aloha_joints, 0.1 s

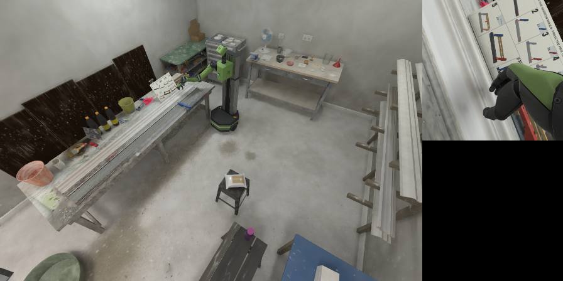R joints 27 35 88 -99 28, 516 -480 802, -28 -15 -95, 68 -72 -8, 38, tips 15 20 125, 21 73 126, 4 73 125, -12 74 122. Torso joints 599. Base. Camera 1765 1653 2388, -42 -49 -76, -73 68 -4
[0.463, 0.603, 1.532, -1.723, 0.496, 0.39, 0.015, 0.020, 0.125, 0.021, 0.073, 0.126, 0.004, 0.073, 0.125, -0.012, 0.074, 0.122, 0.599, 0.000, 0.000, 0.000]

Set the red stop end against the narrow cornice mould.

[0.414, 0.679, 1.557, -1.811, 0.588, 0.39, 0.015, 0.020, 0.125, 0.021, 0.074, 0.126, 0.004, 0.073, 0.125, -0.012, 0.074, 0.122, 0.599, 0.000, 0.000, 0.000]
